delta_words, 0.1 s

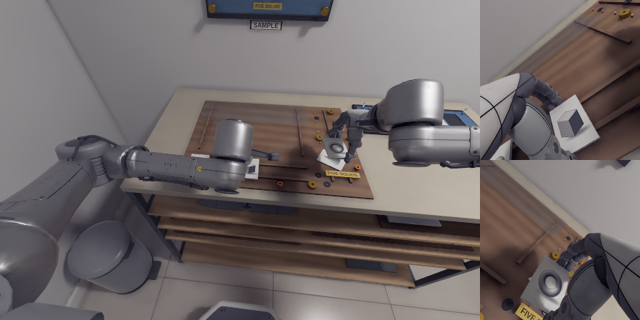R 284 411 419, 0 100 0, 1 0 100, 76, tips 11 5 134, 26 97 135, 7 97 135, -11 47 60. L 13 490 411, 0 100 -1, -10 -1 -99, 76, tips 11 -5 134, 26 -97 136, 7 -97 135, -11 -43 69. Base. Camera 516, 0 75 67, 100 0 0

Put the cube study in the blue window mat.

R right 0 close 15t499511500i499495500m500494499r500499500 L up 9 close 15t500489500i499506500m500504500r500500497 B500500500
